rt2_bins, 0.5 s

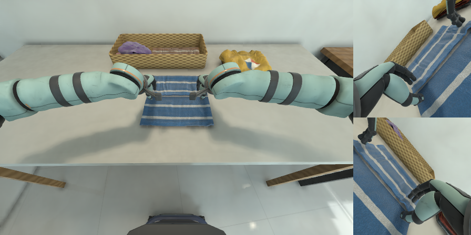R 636 -96 40, 18 2 -98, 98 10 18, 33, tips 12 17 104, 18 62 105, 3 62 105. L 637 98 40, 19 -2 -98, -97 12 -19, 33, tips 12 -17 104, 18 -62 105, 3 -62 105. Base. Head 0 34. Camera 258 0 399, 58 0 -81, 0 -100 0

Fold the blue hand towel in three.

0 92 124 135 126 140 122 154 128 128 128 128 127 128 128 127 128 92 130 136 129 141 135 156 128 127 128 128 129 128 128 129 128 128 128 128 128 128
